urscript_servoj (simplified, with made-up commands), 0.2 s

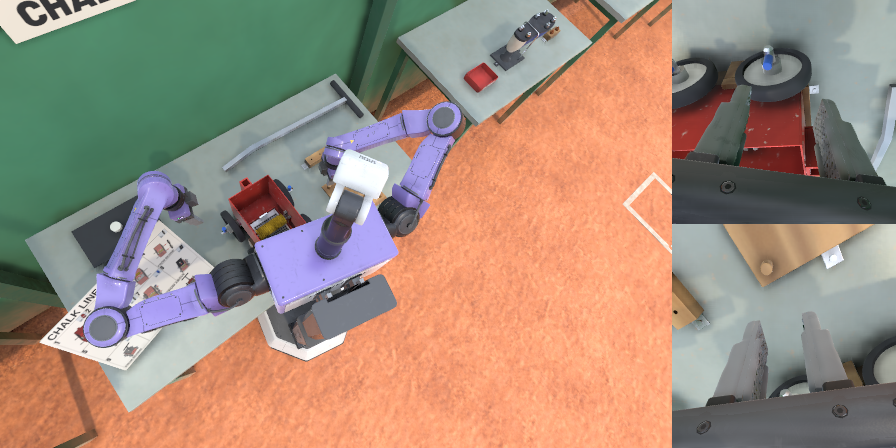R joints 141 42 30 136 87 62 148, 353 -187 151, 0 0 -100, -100 8 0, 30. L joints 155 94 38 134 -34 -114 -13, 346 287 261, -2 -25 -97, 100 -8 0, 52. Torso joints 745. Base. Camera -115 198 1321, 23 -27 -93, -41 -90 15
right: servoj([2.4527, 0.7400, 0.5309, 2.3698, 1.5262, 1.0739, 2.5791])
right: rq_move(172)
left: servoj([2.7039, 1.6386, 0.6713, 2.3315, -0.5913, -1.9902, -0.2325])
left: rq_move(114)
set_torso([0.745])
set_base([0.000, 0.000, 0.0000])

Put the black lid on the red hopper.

right: servoj([2.4533, 0.7405, 0.5293, 2.3701, 1.5245, 1.0732, 2.5795])
left: servoj([2.7048, 1.6405, 0.6733, 2.3315, -0.5889, -1.9940, -0.2310])
set_base([0.000, 0.000, -0.0001])
